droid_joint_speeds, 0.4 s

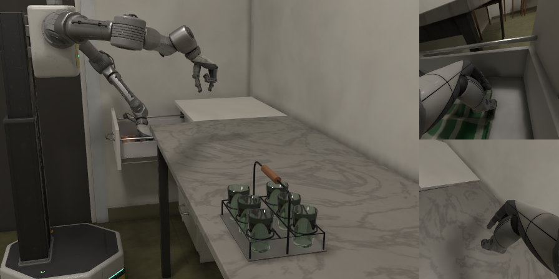R joints 59 76 -68 125 51 -56 58, 618 -263 1023, 0 0 -100, 96 29 0, 17, tips 15 27 134, 16 74 136, 7 47 80, -11 43 71. L joints 29 56 -78 96 97 -27 -38, 397 245 620, -31 -12 -94, -45 89 3, 15, tips 15 -28 134, 16 -73 135, 7 -47 79, -11 -44 71. Torso joints 770. Base. Camera 145 -2074 1319, 25 93 -26, 96 -26 0

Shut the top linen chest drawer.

[0.00, 0.00, 0.00, 0.00, 0.00, 0.00, 0.00, 0.83, 0.000, 0.000, 0.000, 0.000, 0.000, 0.000, 0.000, 0.000, 0.000, 0.000, 0.000, 0.000, 0.15, 0.25, -0.11, 0.39, -0.53, 0.00, 0.74, 0.85, 0.000, 0.000, 0.000, 0.001, 0.003, 0.000, 0.000, 0.000, 0.000, 0.000, 0.000, 0.000, 0.000, 0.000, 0.000, 0.000]
